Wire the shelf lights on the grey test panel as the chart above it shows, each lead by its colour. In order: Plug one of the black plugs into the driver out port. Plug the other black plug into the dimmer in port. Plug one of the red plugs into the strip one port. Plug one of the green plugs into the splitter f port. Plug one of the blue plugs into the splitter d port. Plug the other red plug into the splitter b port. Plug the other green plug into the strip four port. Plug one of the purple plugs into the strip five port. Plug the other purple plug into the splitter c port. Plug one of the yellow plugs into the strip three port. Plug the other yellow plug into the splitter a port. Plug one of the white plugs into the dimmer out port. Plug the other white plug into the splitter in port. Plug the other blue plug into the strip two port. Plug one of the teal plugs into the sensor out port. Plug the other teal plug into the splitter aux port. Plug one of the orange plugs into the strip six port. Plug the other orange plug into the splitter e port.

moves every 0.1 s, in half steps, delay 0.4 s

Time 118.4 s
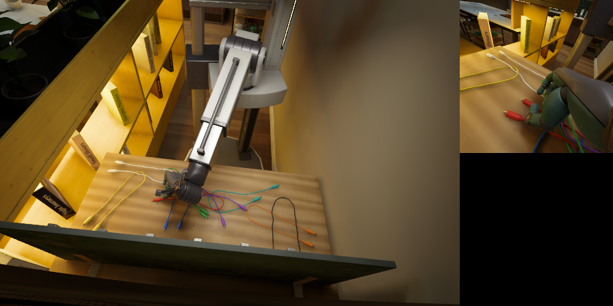C554 R452718356455589493484500599008t517528604i518567605m506536587r491531578l482532570e490666355

hold
R499508497
Rr501500500
hold
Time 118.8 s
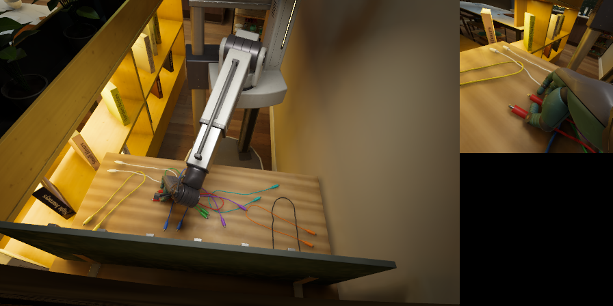C554 R449724356454588492483500599008t518529604i518567605m506536587r491531578l482532570e487673355

Rt499501500i500498500
Rt499505500i501495499
hold
Ri501495499
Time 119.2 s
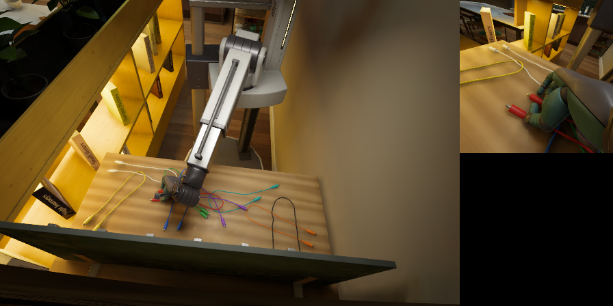C554 R449724356454588491483501599008t518529604i518567605m506536587r491531578l482532570e488673355

Ri500496499
Rt499498500i500496499
Ri500496499
Ri501496499
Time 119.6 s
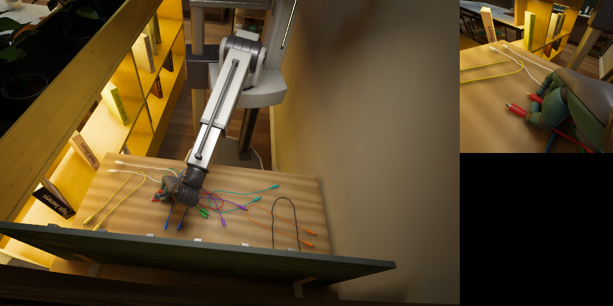C554 R449724356454588491483501598003t518531604i519563604m506536587r492532578l482532570e488673355

Ri500496500
Ri501496500
Rt500506498i501495497m500499498r500499498l501500499
Rt500514495i502489492m500498496r500499496l501500497
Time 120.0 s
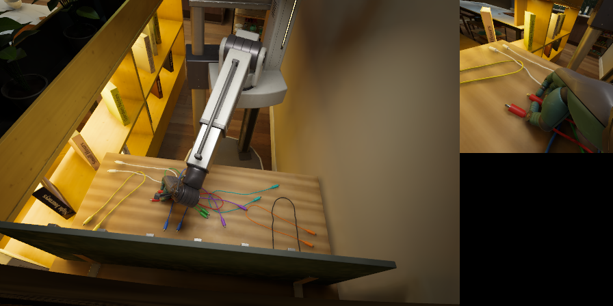C554 R449725356454588491483501599001t518531603i519558603m506536587r492531578l482532570e487673355

R499504497t501520491i503485487m500498496l502499496
R499494497t501519491i503484488m500498496r500499496l502499496
R501482498502500501500t501519489m500498496r500499496l501499496
R501462498t502519488i503483487m500498496r500499496l501499496
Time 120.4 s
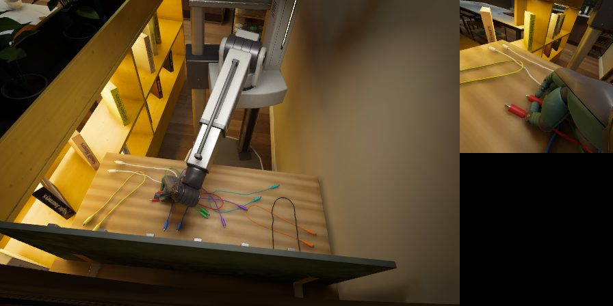C554 R449725356454588491483501599000t519532603i520555603m506536586r492531578l482532570e487673355

R501442496t502515491i503486490m500499496r500499496l501499496
R500422494499496504500t502509493i502490493m500499496r500499496l501500496
R500410494499492508500m500499496r500499496l501500497
R499404489498490512500t502511492i503488492m500499496r500499496l500500498
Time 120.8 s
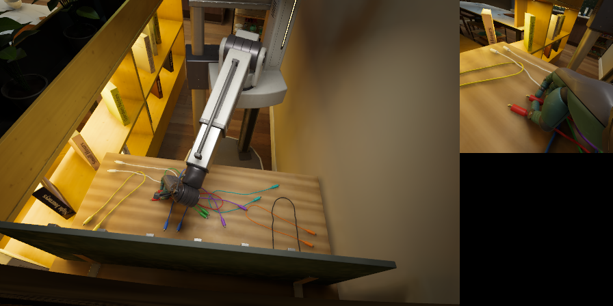C554 R449722356454588492483500599000t517535605i520555603m507533581r492530573l483531564e487672355

R501404485497488514500t501513491i503486490m500499496r500499496l500500498
R501404484497486516500t501514490i503485489m500500496r500499496
R499402483497484516500t502516488i504483487l500501499
R499402483494484517500t502518487i504482485m500501498r500500497l500501499
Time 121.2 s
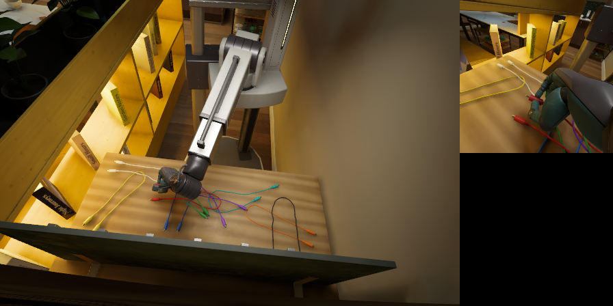C554 R449704354451587489479500598000t518536605i519556604m507532576r492529569l484530560e489659356

R499404483494484517500m500501498
R500402481494484517500
R503402480495484515500r499501498
R511406479496488513500
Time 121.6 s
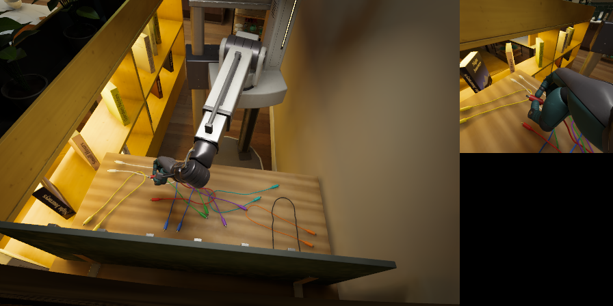C554 R449682351444581481468500595000t517536605i520556604m507532572r492528566l483530557e494643358

R522408474494492511500
R530412468496494507500
R537416466
R542420463499498502500
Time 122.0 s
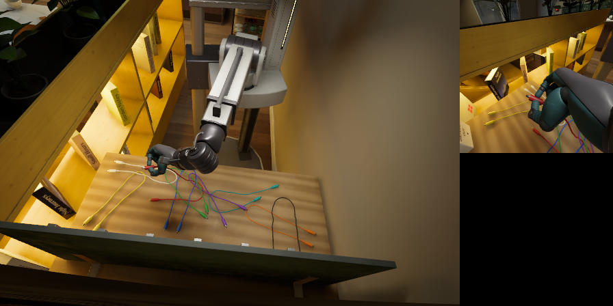C554 R449660347438573471458500591000t517536605i519556604m507533570r492528564l483531556e499629361

R544422462499498502500
R549426460499494502500
R553432455499488504500
R557444450498478506500
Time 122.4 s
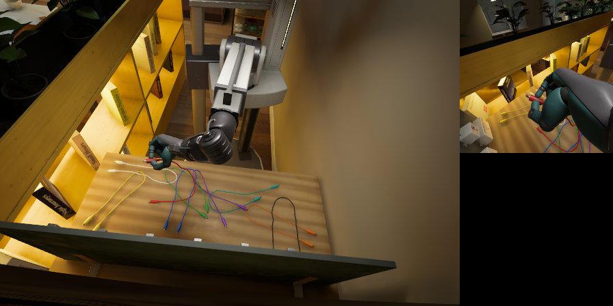C554 R457641341437570467455500589000t517536605i519556604m507533570r492529564l483531556e506614358

R561454445496470507500
R564458441496466507500
R564460441496466505500
R567460445494468504500
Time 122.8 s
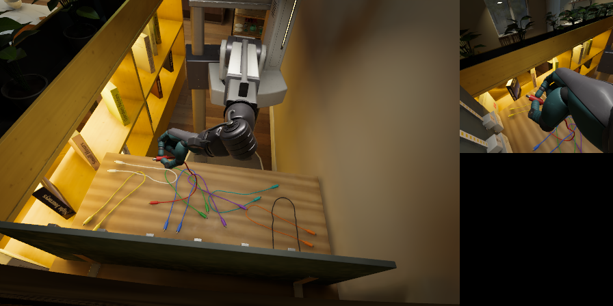C554 R468625331438569463449500586000t517536605i519556604m507533570r492529564l483531556e515601352

R572462450494470504500
R580468464495478503500
R586474476497488501500
R592478485
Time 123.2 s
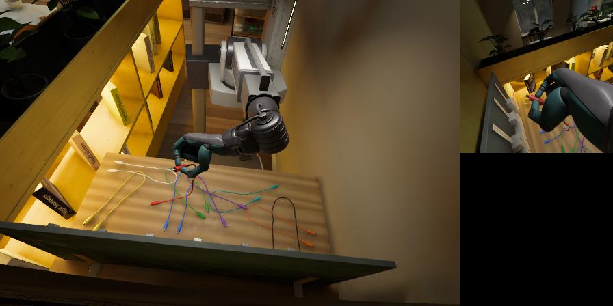C554 R482616318446565446429500571000t517536605i519556604m507533570r492529564l483531556e528594351

R592480491500498500500
R592482497500496500500
R591484505501492498500
R584488520503484497500
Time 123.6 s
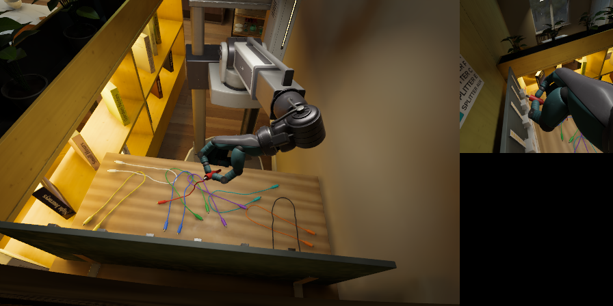C554 R501609311452562438421500561000t517536605i519556604m507533570r492529564l483531556e542589351

R577492534506476496500
R574496544506470496500
R573498548506470496500
R573498548508470496500
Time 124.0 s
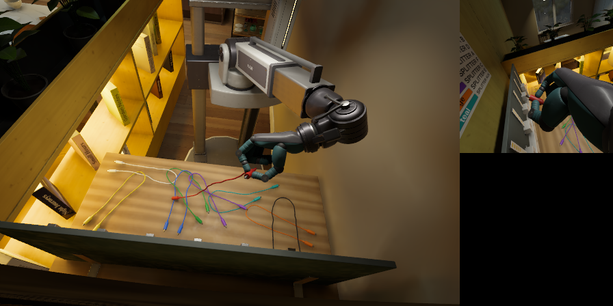C554 R522605312456563436418500557000t517536605i519556604m507533570r492529564l483531556e559585351

R574502544507470498500
R574516536505474497500
R574536525505480497500
R568556510503488499500
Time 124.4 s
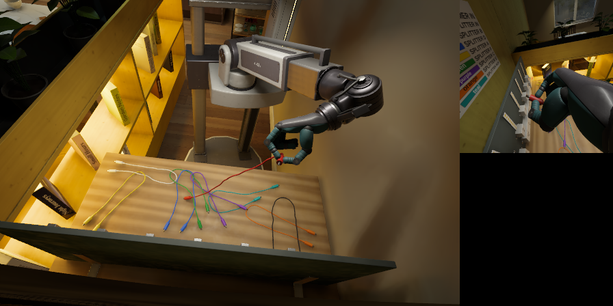C554 R540604322472567431407500538000t517536605i519556604m507533570r492529564l483531556e569583367

R562568498
R554578491503498499500
R547582486504498495500
R532586481505498491500
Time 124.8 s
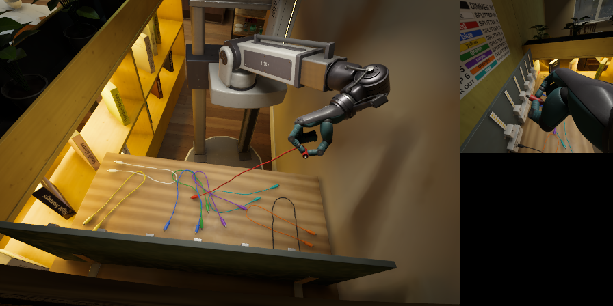C554 R557609329485569429402500521000t517536605i519556604m507533570r492529564l483531556e578586380

R513590475508496490500
R487590468511494487500
R470586464512494483500
R463582464512492483500
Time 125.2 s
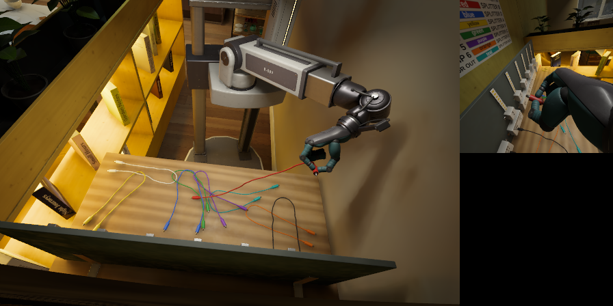C554 R568624328486570430402500520000t517536605i519556604m507533570r492529564l483531556e588599379

R463580464514492484500
R463580464514492484500
R463580464512492483500
R463580464512492483500
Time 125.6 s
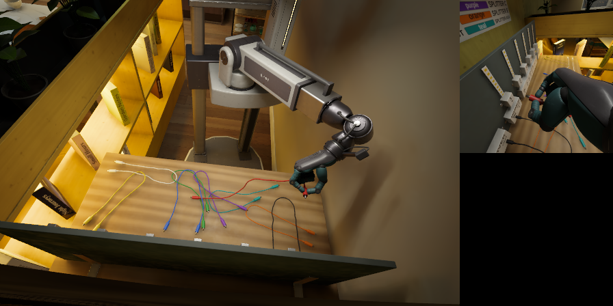C554 R566647320497576435402510516000t517536605i519556604m507533570r492529564l483531556e584611373

R463578464513490486500
R466574463513490486500
R469568462511492487500
R475550460507496492500
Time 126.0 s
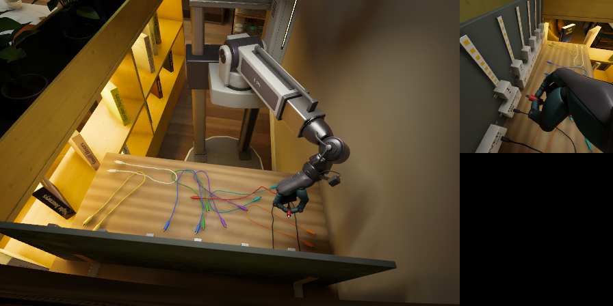C554 R559665313510581442403521512000t517536605i519556604m507533570r492529564l483531556e573621365

R484532461504498495500
R491518470503498497500
R494508479t502516489i504483487
Rt502511492i503487490m500500499r500500498l501500500
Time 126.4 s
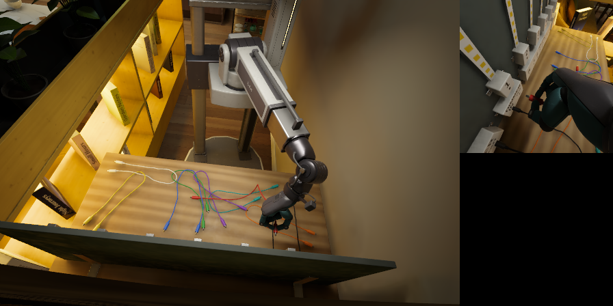C554 R553681305522584450405530508000t517536605i519556604m507533570r492529564l483531556e562631356

R499500497t501507494i502490493
hold
hold
Rl500500501
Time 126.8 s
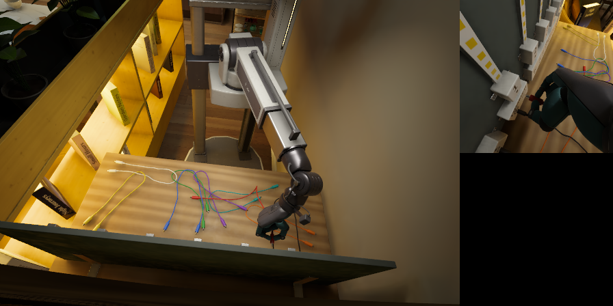C554 R551685299524584452405531507000t517536605i519556604m507533570r492529564l483531556e559634349

hold
R497500495500498500500t501509494i502488492
R496500486500496500500
R494500481500494500500t501509493
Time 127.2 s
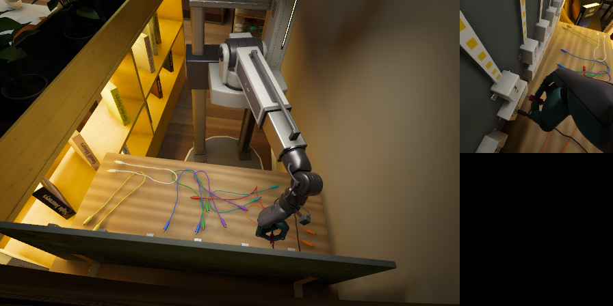C554 R551685299524584452405531507000t517536605i520556604m507533570r492528563l483531556e559634349

R494500481500494500500
R495500484
R497500484
R498500487
R497500491
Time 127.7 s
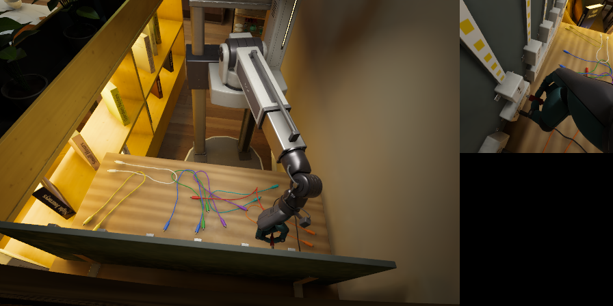C554 R551685297525584453405531504000t517536605i520556604m507533570r492528563l483531556e558634347

R498500493
Rt502512492i503486490
Rt502514490i503484488
Rt503516489i504483486
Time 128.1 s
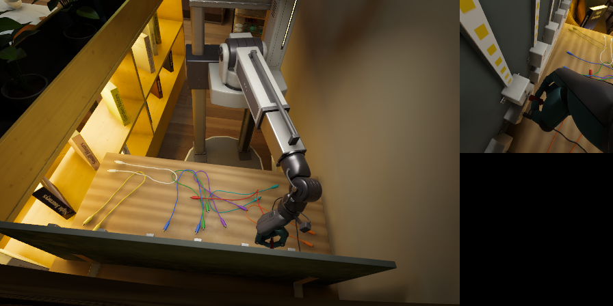C554 R550685294526584453405531503000t517536605i520556604m507533570r492528563l483531556e558634344

Rt503518487i505481484
Rt503520485i505480482
R497500495t504525480i506477477l501500501
R497500491t505526479i507476476
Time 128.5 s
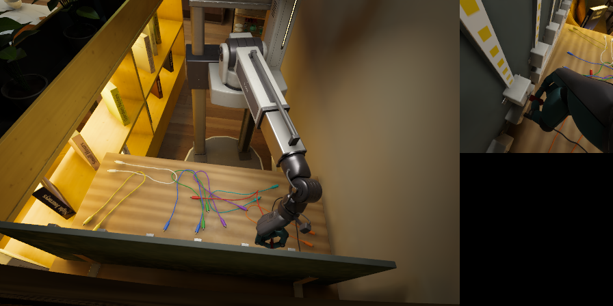C554 R550685294526584453405531503000t517536605i519556604m507533570r492528563l483531556e558634343

R498502487
R499502485
R499502483
R499504483
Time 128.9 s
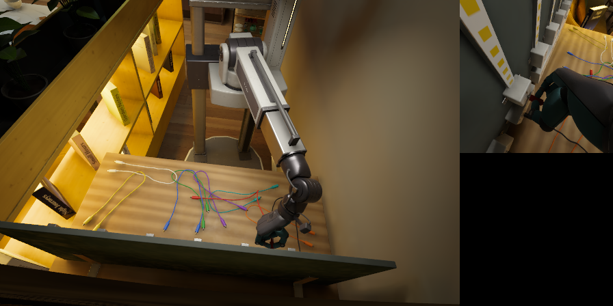C554 R550684294526584453405531503000t517536605i519556604m507533570r492528563l483531556e558634343

R499504483
R499504478
R499504478
hold
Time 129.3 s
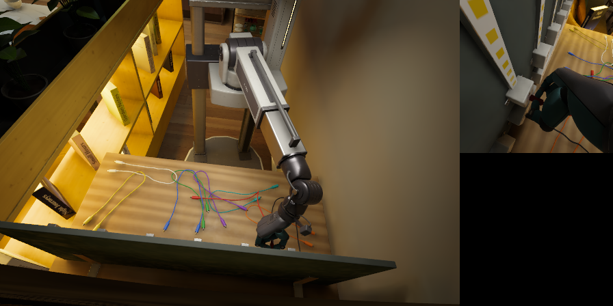C554 R550684292526584453405531503000t517536605i519556604m507533570r492528563l483531556e558634342

R499506483
R499506489
R499504496
R499504497
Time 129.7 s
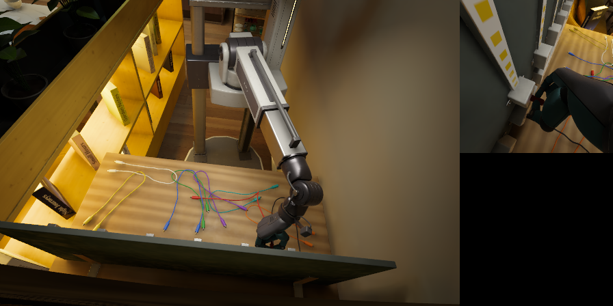C554 R550684291526584453405531504000t516537605i519556604m507533570r492528563l483531556e558634340

R498504499
R499504497
Rt505526478
hold
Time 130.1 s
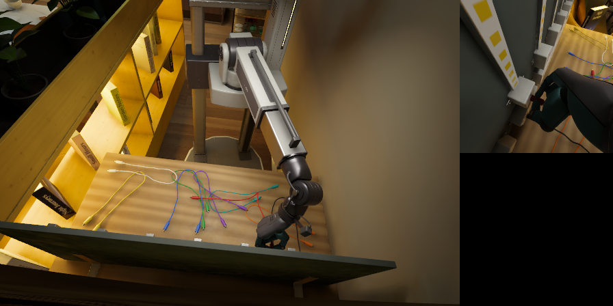C554 R550684291526584453405531503000t516537605i519556604m507533570r492528563l483531556e558634341

hold
Rt502515491i503486490r500500499
Rt500499500i500499500r500500501l499500500
Ri500501500r499500500l499500500
Rt500499500r500500499l501500500
Rt500499499i500501500r500500499l501500500
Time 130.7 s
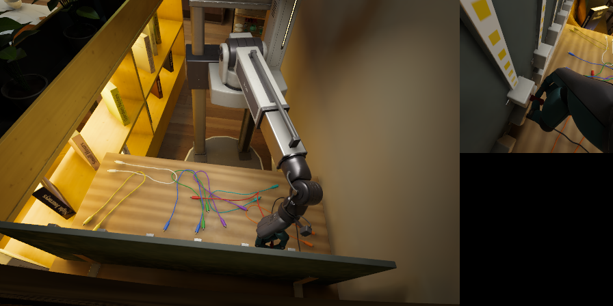C554 R550684292526584453405531503000t516537605i519556604m507533570r492528563l483531556e558634342

Rt500499500
Rt500495501i499505501m500500501r500500501l500500501
Rt501491500i498511502m500500503r500500505l500500506
Rt501489500i498512501m500502511r499501509l500500510
Rt501496499i499506500m500501507r499501507l500500506
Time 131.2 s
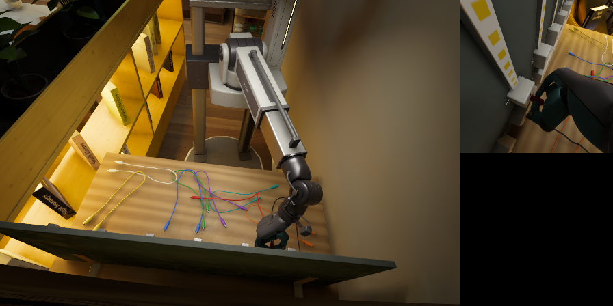C554 R550684292526584453405531503000t516535605i519558604m507533570r492528564l483531556e558634342

Rt501501499i500501500m500503511r500501504l500501508
Rt500504499i500498500r500501503l500501506
Rt500503499m499502507r500501503l500501506
Rr500501503
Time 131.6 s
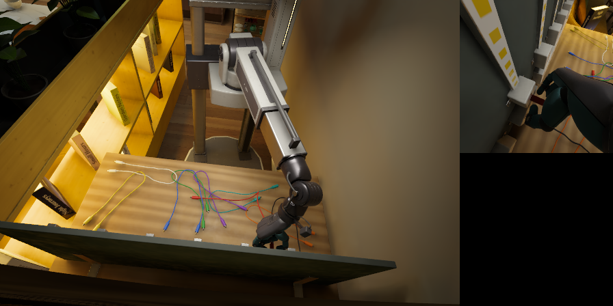C554 R550685291526584453405531503008t517527605i518567606m507533573r492528568l482531561e558634341

R497496503m500501503r500501503
R493488508l500501502
R483476518501498503500
R470468534504494506500
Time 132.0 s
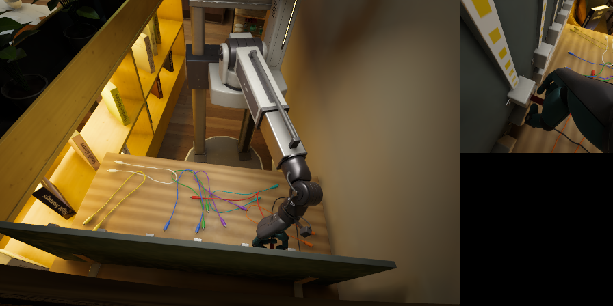C554 R550685291526584453405531503008t517528604i517568605m506535585r492530576l482531568e558634341

R451470551509490510500
R431476566514486515500
R417484571516484520500
R409492569518482523500
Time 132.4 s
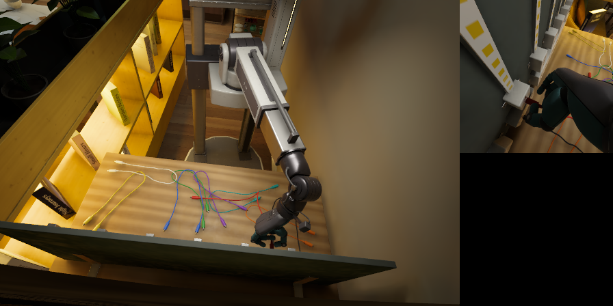C554 R548681295525585454405530502008t517529604i518567605m507536587r492531578l482532570e556632344

R406502546518482523500
R406514515518484523500
R417524489514488522500
R439530473509490516500
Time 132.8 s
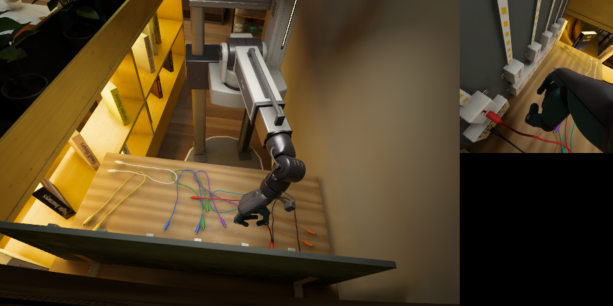C554 R532676310519592466402518494008t517529604i518567605m507536587r492531578l482532570e547627355

R461528472507494511500
R475520479504498508500
R487510487
R496504494
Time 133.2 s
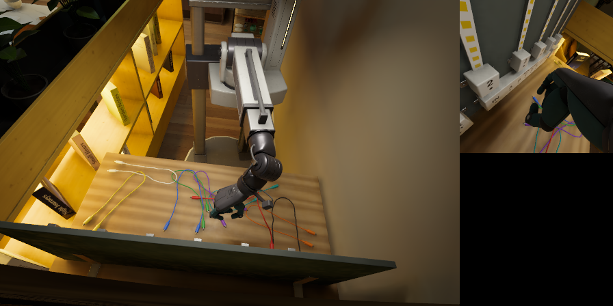C554 R513680313508597478401504484008t517529604i518567605m507536587r492531578l482532570e535630358

hold
hold
B499500500
B492496500
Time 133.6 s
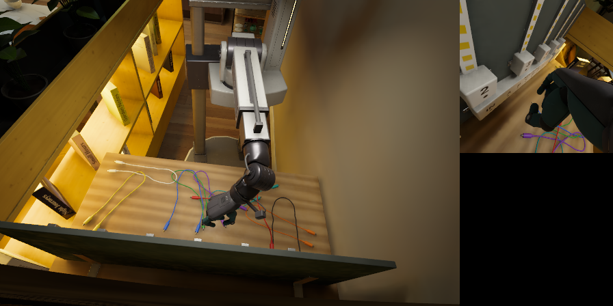C554 R508683310504598480402500482008t517529604i518567605m507536587r492531578l482532570e531634353

B478489500
R495498503500498500500 B465483500
B457479500
B456479500
B461482500
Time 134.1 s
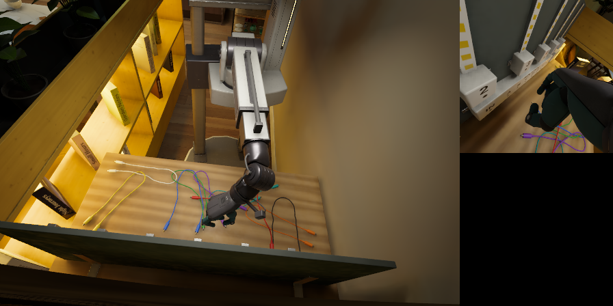C554 R508684310504598481402500482008t517529604i518567605m507536587r492531578l482532570e531634354

B472487500
B487493500
hold
hold
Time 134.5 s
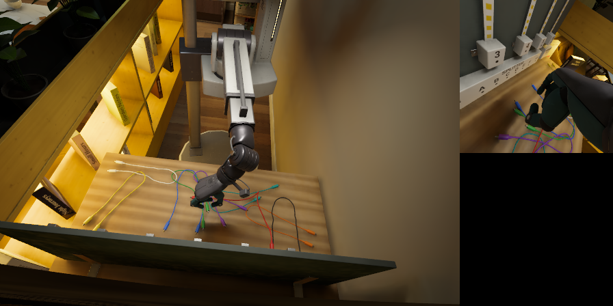C554 R499684325504598480402500481008t517529604i518567605m507536587r492531578l482532570e520634370

hold
hold
R497498501
hold
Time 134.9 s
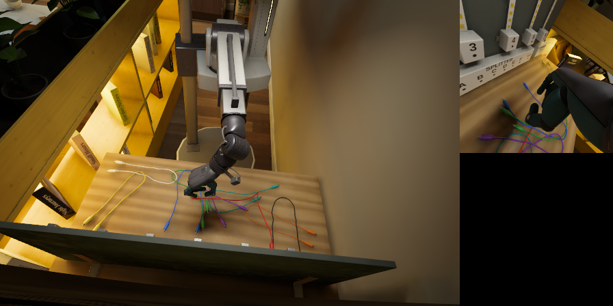C554 R493684334504598480402500481008t517529604i518567605m507536587r492531578l482532570e516634377

hold
R501508498498502499500
R501516498494506498500
R503530497490510499500
